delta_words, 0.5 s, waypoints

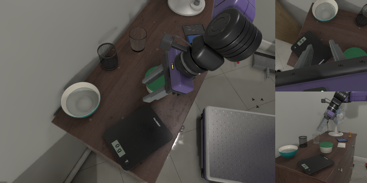R 35 477 247, -54 84 1, -2 -2 100, 47. Camera 714, 1 89 45, 100 -1 0

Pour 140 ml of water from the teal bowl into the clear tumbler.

R left 98 down 63 near 20 tipaway 5 cw 3 tipleft 11 close 7
